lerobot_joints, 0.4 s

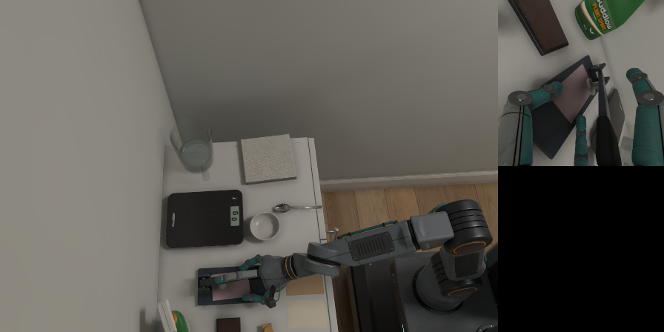R joints -5 11 102 -19 15 67, 673 37 45, 81 1 -59, 35 -80 48, 95, tips 0 -40 147, 71 41 147, -38 22 147. Torso joints 137. Camera 612 408 1320, 2 -49 -87, -100 4 -4
{"j1.pos": -4.8, "j2.pos": 10.6, "j3.pos": 102.4, "j4.pos": -19.3, "j5.pos": 15.5, "j6.pos": 67.4, "grip.pos": 67, "thumb_x.pos": 0.0, "thumb_y.pos": -40.0, "thumb_z.pos": 147.5, "index_x.pos": 70.8, "index_y.pos": 40.8, "index_z.pos": 146.7, "middle_x.pos": -38.0, "middle_y.pos": 22.3, "middle_z.pos": 146.6, "t1.pos": 137.4}

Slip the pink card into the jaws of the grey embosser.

{"j1.pos": -4.8, "j2.pos": 10.6, "j3.pos": 102.5, "j4.pos": -19.1, "j5.pos": 15.4, "j6.pos": 67.3, "grip.pos": 75, "thumb_x.pos": 0.0, "thumb_y.pos": -59.3, "thumb_z.pos": 146.1, "index_x.pos": 70.7, "index_y.pos": 40.7, "index_z.pos": 146.8, "middle_x.pos": -38.3, "middle_y.pos": 22.4, "middle_z.pos": 146.2, "t1.pos": 137.3}
